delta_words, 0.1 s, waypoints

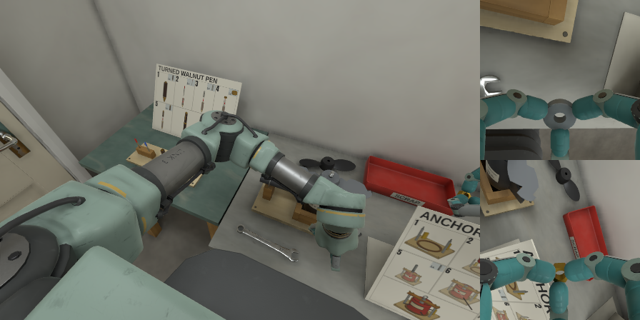R 428 354 224, 2 78 62, 93 -24 27, 11, tips 0 -14 132, 13 6 133, -12 6 132. L 247 583 209, 27 96 4, 92 -27 29, 24, tips 0 21 132, 18 -11 132, -15 -9 132. Base. Head 25 48. Camera 697, 0 75 67, 100 0 0

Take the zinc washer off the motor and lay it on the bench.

R right 1 down 1 close 11t500505497i496497497m504498497 L left 4 down 114 near 26 tipnear 1 cw 10 tipleft 16 close 15t500493496i489506494m509506494 B500500500 E495499
